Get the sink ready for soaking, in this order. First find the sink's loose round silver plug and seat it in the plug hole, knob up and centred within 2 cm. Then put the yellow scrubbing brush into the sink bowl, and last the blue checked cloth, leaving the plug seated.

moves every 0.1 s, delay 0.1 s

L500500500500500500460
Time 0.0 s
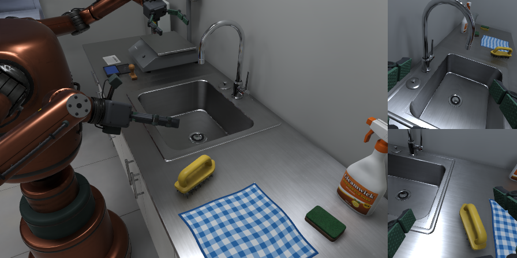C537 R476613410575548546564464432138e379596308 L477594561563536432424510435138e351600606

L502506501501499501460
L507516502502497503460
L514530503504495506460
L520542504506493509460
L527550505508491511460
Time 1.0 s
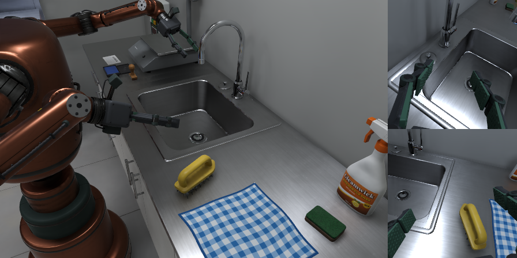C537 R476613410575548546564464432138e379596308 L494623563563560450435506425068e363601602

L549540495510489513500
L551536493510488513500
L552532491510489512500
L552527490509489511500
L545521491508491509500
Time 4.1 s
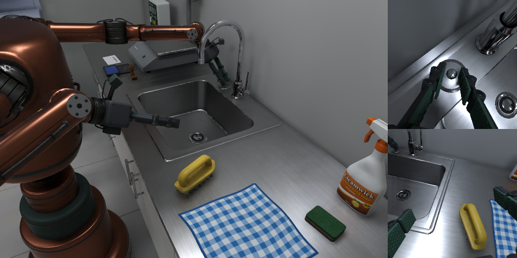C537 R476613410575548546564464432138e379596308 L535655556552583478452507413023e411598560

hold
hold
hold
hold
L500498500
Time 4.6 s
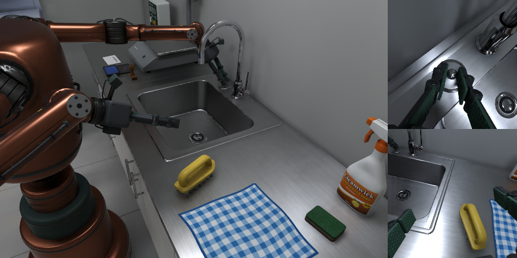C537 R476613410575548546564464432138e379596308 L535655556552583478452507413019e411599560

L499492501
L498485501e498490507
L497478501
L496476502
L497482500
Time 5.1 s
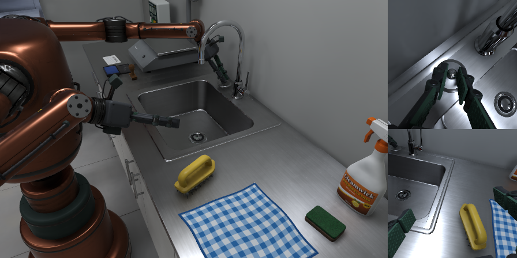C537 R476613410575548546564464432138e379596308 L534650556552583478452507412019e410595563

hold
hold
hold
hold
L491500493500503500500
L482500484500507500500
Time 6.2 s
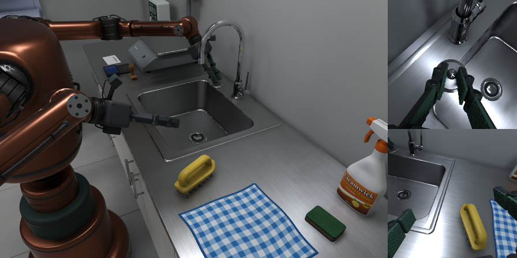C537 R476613410575548546564464432138e379596308 L522648545548583471438508422019e401599575

L467537458499513501500
L473544461499509501500
L478550464500507500500
L483553466500506500500e494529494
L484555467500505500500e496528491
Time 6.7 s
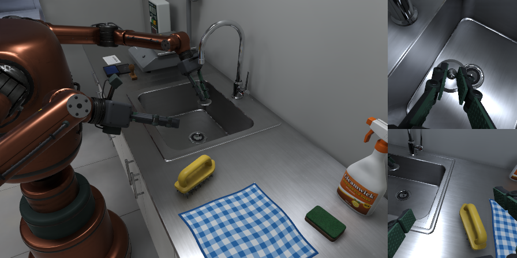C537 R476613410575548546564464432138e379596308 L507666526540583462424507435019e395612577

L486554468499504500500e497528489
L486553468499504500500
L488547471
L491540476
L494531484
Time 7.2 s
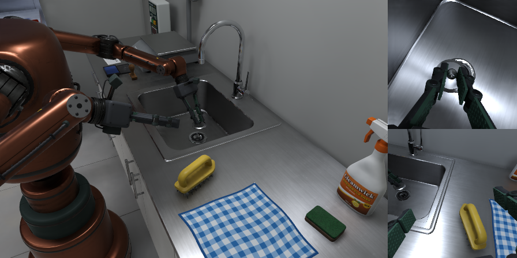C537 R476613410575548546564464432138e379596308 L502688513538583459421506440019e394624572

L496522490
L498517496
L499514498
L500510500
hold
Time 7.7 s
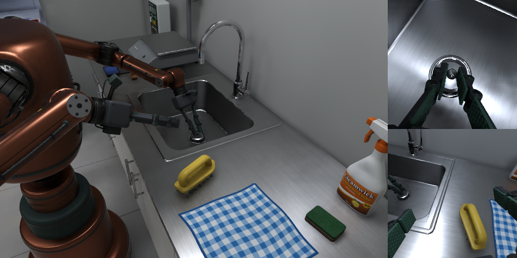C537 R476613410575548546564464432138e379596308 L500697509538583459421506440019e393628569

hold
hold
L500500500501500500525
L499498501
L498488503500500500500
R500500500500500500460 L495476506e497487514
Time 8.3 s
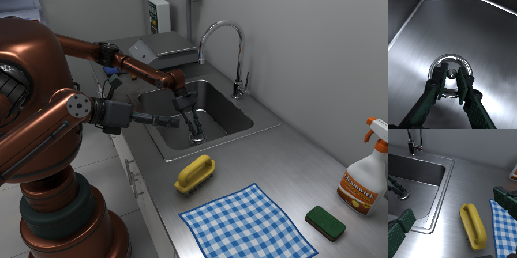C537 R476613410575548546564464432138e379596308 L501698509538583459421506440019e393628569

R503502497498501503460 L487463515500500501500e491479524
R508505494496502506460 L478456524501500502500e485474532
R514509490493503511460 L472453532502500503500e479472537
R518513488491504514460e536474503 L468453536502500504540e476471537
R521515486490505517460 L466454538502500504540e474470536
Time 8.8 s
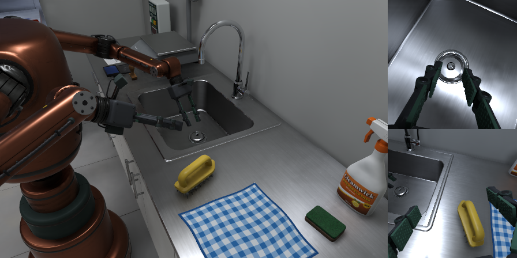C537 R478614408573554543565465433117e383592308 L495684516537584460421506439045e388620579

R521516486489505518460 L465454538501500504540
R519516487489505518463 L464455538501501504534
R518517488489505517500e542467514 L462456538501501504500
R517518489489505517500e542469517 L461457538502501504500
R516519489489505517500e541469519 L461457537
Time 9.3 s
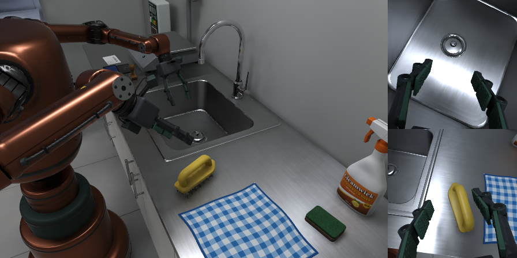C537 R487621402558576528569473433071e400578311 L480665533533587463421504439082e376608594

R514519490489505517500 L460458537502500504500
R512518492490505516500 L460458538501500504500
R509515494492504513500 L459459538501500504500
R506512496494503509500 L459460538501501504500
R503507497496501505500 L460460536502501504500
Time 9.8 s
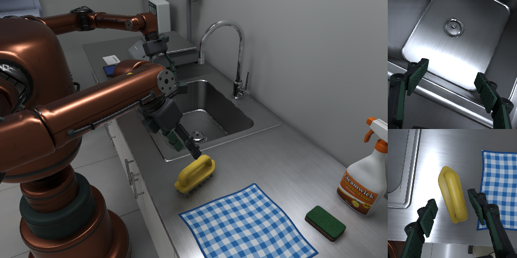C537 R493630398538592512570480431062e417563321 L462645550530589465421502439089e356592605

L462461534
L469468528501500503500
L477477521501500503500
L487487512
L494494506
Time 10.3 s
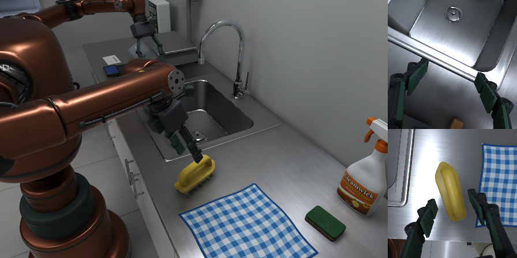C537 R493631398535593509570480432062e419562322 L449633562527591467421501439089e346584608

hold
hold
hold
hold
R505509502
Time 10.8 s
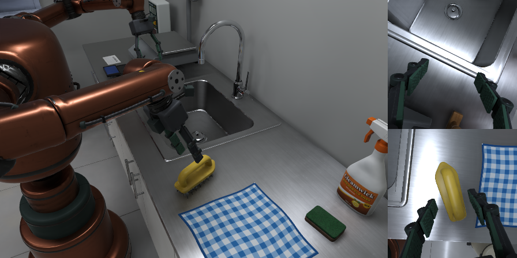C537 R494631398535593509570480432062e419562322 L447631564525591467421500439089e345583608

R510518503
R513528504
R514530504 L500500500
R511529503
R507524502501500500500
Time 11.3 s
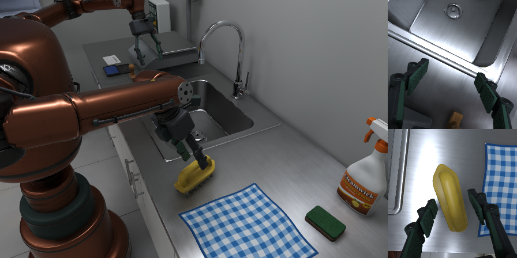C537 R498640399535593509570481432062e423558326 L447631564525591467421500439089e345583608

R504515501
hold
hold
R499500500500500500460
R499500500500500500460
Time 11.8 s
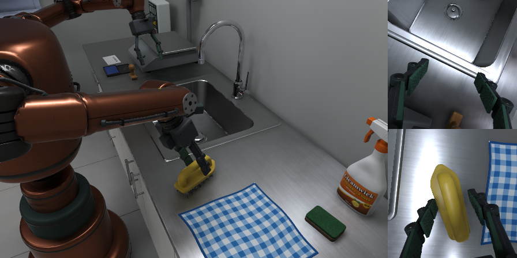C537 R500645399534593510570481431062e426556328 L447631563525591467421500439089e345583608

R499500500500500500460
R500499500500500500460
R500499500500500500460
R500499500500500500460
hold
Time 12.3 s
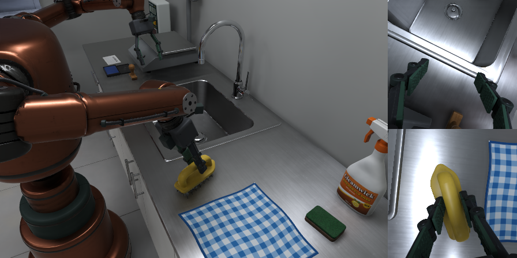C537 R499645399534593509570481431027e426556328 L447631563525591467421500439089e345583608

hold
hold
hold
R500498500
R500490502
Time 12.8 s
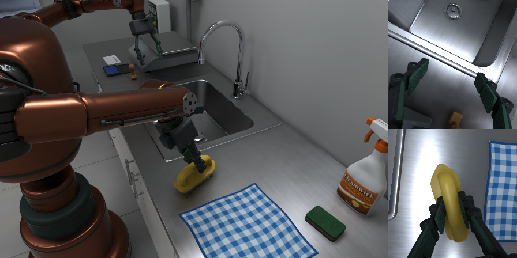C537 R499645399534593510570481431025e426556328 L447631563525591467421500439089e345583608

R500480504
R499472505
R499470505
R499478503
R500488502
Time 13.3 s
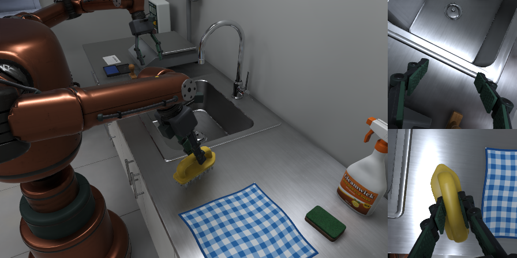C537 R499637401534593510570481431025e425556328 L447631563525591467421500439089e345583608

hold
hold
hold
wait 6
Re501503498
Le500497500
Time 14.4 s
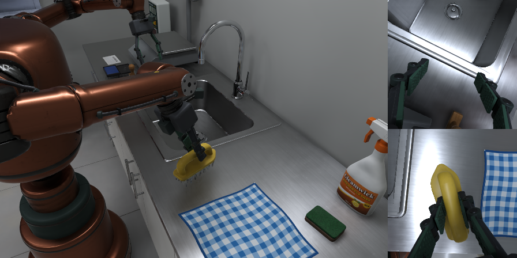C537 R499635401534593509570481431025e424556327 L447631563525591467421500439089e345583608

Re501505497
hold
Re502508497
Re503511497
Re504517496
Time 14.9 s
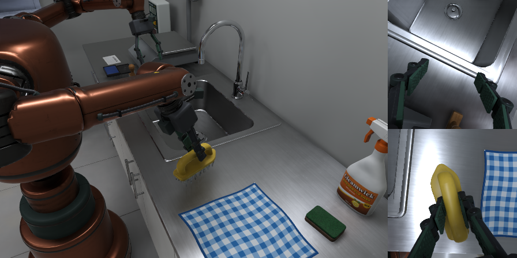C537 R499635401534593509570481431025e425558327 L447631564525591467421500439089e345582608

Re505526494
Re506536493
Re506542493
Re505536495
hold
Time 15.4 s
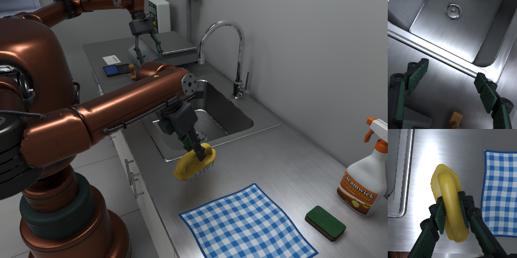C537 R499635401534593510570481431025e426570324 L447631563525591467421500439089e345582608

hold
hold
hold
hold
R499500512
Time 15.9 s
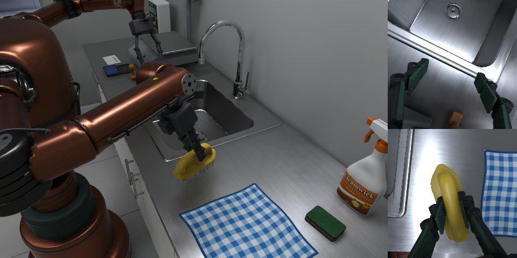C537 R499635401534593509570481431025e427575323 L447631564525591467421500439089e345582608

R497500525500499500500e519510510
R495500541500498500500e534531519
R494501553500497500500
R493502562500497500500
R493501566500496499500
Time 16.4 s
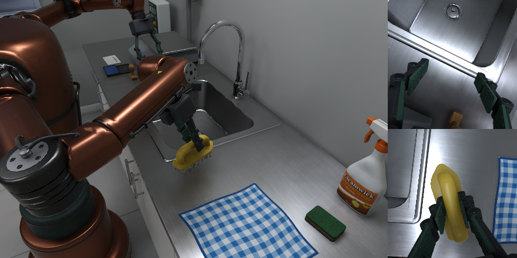C537 R498636415534594510572481433025e437583329 L447631563525591467421500439089e345582608

R493500569501496499500
R492500568501496499500
R492501567501497500500
R492503567501497500500
R492507567501497500500
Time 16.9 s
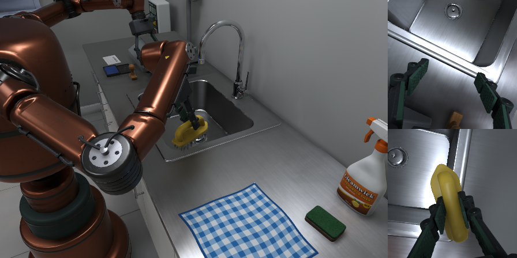C537 R495637446533593512575481437025e461600356 L447631563525591467421500439089e345582608

R491510566500496500500
R490515564500496499500
R489520562501496499500
R488528558501496499500e511524552
R487535554501496500500
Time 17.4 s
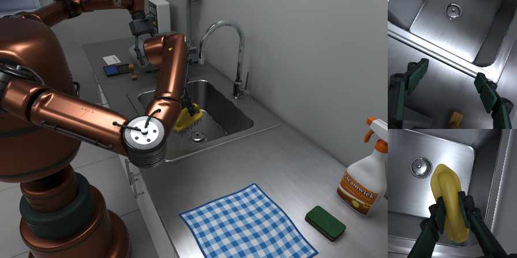C537 R492643471533593513578481440025e469605377 L447631564525591467421500439089e345582608

R487540551501495500500
R487541550501496500500
R487541550501496500500
R487540552501496500500
R488538554501496500500
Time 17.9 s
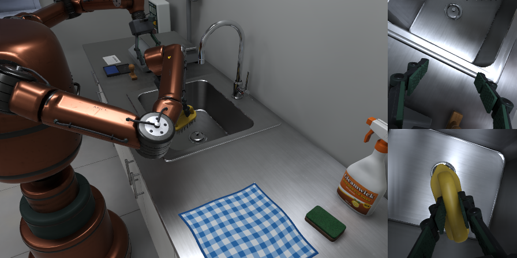C537 R486660493532594515581481445025e471616397 L447631564525591467421500439089e345582608

R488535555501496499500
R488533556501497499500
R488533555501497500500
R489531551501497500500
R491529544501497500500
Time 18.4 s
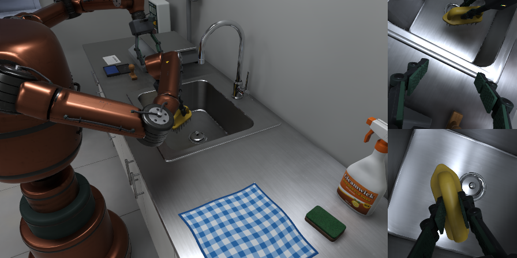C537 R481675517531594516584481449025e468623418 L447631564525591467421500439089e345582608

R494526531e487512527
R496523519e489512516
R498521509501499500500e492512507
R499519503
R500514500
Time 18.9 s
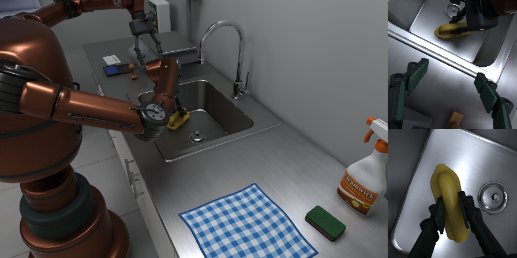C537 R479686528531593518585481451025e463627429 L447631564525591467421500439089e345582608

hold
hold
hold
hold
R501501500500500500529
R502499500
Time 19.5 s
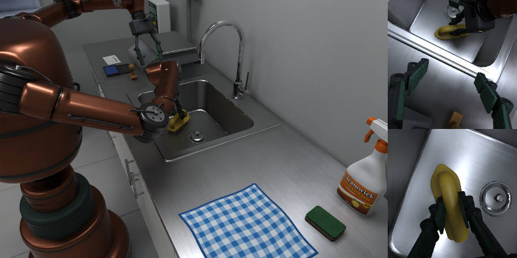C537 R479688528531593518585481451025e462629429 L447631564525591467421500439089e345582608

R502488499
R502475496500501500539
R503462487500502500500
R506456476501504500500
R509458461501507500500
